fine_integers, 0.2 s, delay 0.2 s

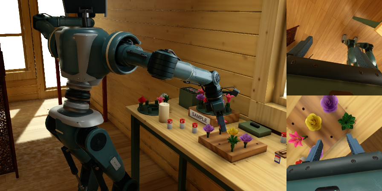R 258 -589 130, 19 -24 -95, -79 -61 0, 65. L 381 439 296, 0 0 -100, 0 -100 0, 110. Base. Camera -777 -1066 595, 71 63 -30, 67 -75 1
25793,-58939,12958,26715,-13136,4223,6483,38128,43894,29618,31414,6,3,11000,0,0,0

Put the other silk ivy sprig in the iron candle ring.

23328,-63172,12524,25994,-14223,4160,6483,38134,43904,29622,31421,5,-4,11000,-1,-14,-1
